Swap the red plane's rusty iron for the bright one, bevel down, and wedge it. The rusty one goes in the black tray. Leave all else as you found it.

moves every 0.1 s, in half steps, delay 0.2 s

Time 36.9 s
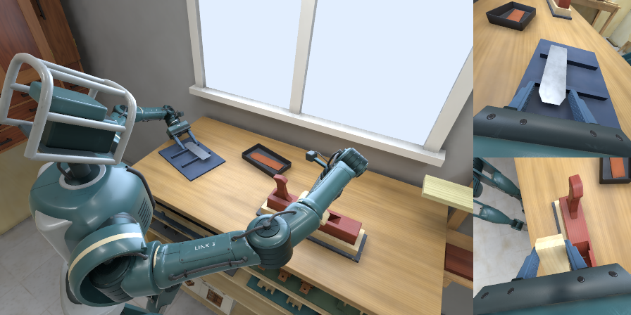C538 R552667400464591523554500584047e518623336 L442710533557553438427500432058e382650505

L500502500500500500490
L500502500500502500490
L500500500501502501490
L500496500504500504500
L500488500508500509500
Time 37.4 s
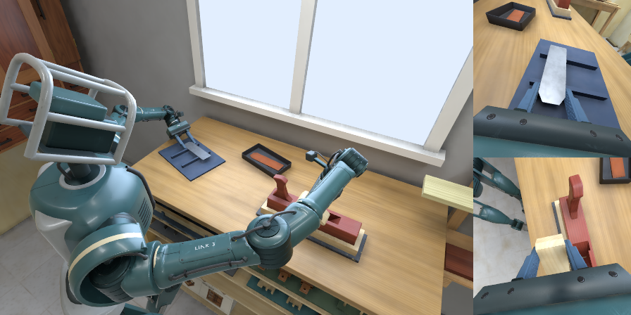C538 R552667400464591523554500584047e518623336 L442710533557553437426500433048e383650505

L500476500517500515500
L499466499521500519500
L499460499522500520500
L499458499522500520500
L500456500522500520500
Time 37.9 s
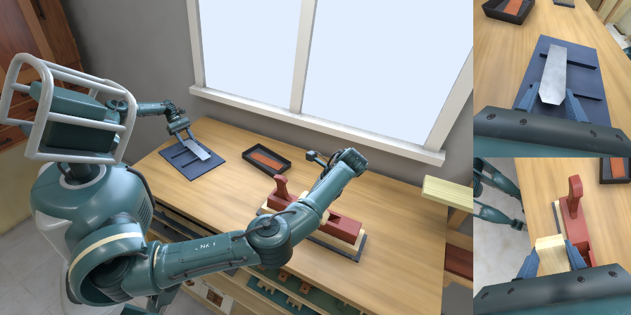C538 R552667400464591523554500584047e518623336 L442705533549569446426499433047e373641505

L499454501522500520500
L499452499522502520500
L500450497523500522500
L502444493525500521500
L505436487525500521500
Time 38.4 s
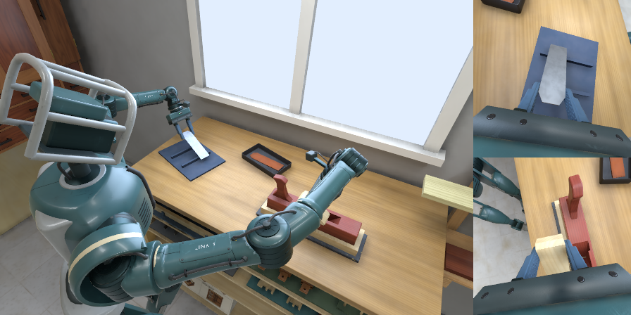C538 R552667400464591523554500584047e518623336 L442691533530589466426499432047e368636503

L508430485523500522500e511476500
L509428483523500522500e520472503
L508432482522502520500
L506438483521502519500
L505454490514500515500
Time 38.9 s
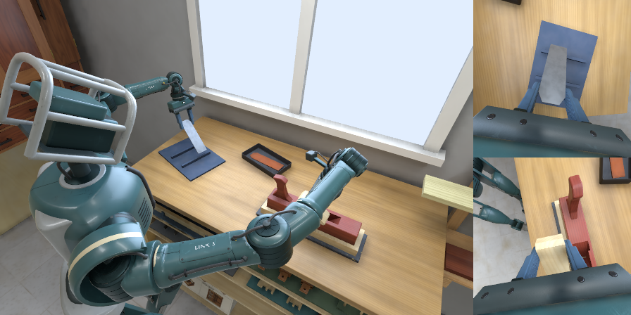C538 R552667400464591523554500584047e518623336 L444674530512598487426500432047e371630504

L504470493508500509500
L502486496
L500492497501500501500
hold
hold
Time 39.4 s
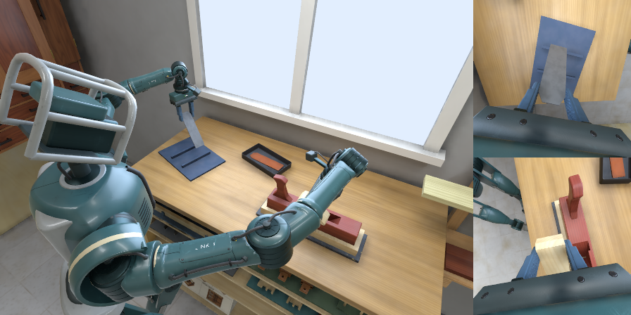C538 R552667400464591523554500584047e518623336 L445665528502600497426500433047e374628504

hold
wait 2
L500498500 B502497500
B505491500
B508485500
B511480500
